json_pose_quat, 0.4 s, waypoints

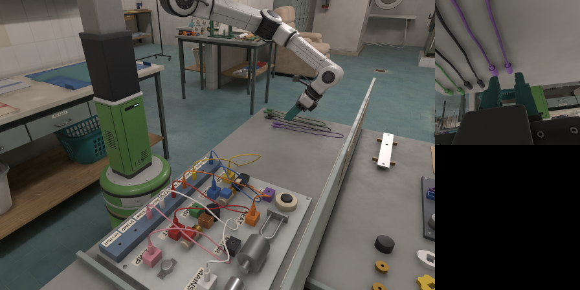R 707 212 63, -57 -8 -82, 14 -99 0, 22. Base. Camera 1000 -837 535, -45 73 -50, 85 52 -1
{"arm": {"position": [0.707, 0.212, 0.063], "rotation": [0.021, 0.952, 0.066, -0.300], "gripper": 0.022}, "base": [0.000, 0.000, 0.000]}

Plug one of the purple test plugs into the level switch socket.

{"arm": {"position": [0.669, 0.204, 0.021], "rotation": [0.033, 0.903, 0.079, -0.420]}}
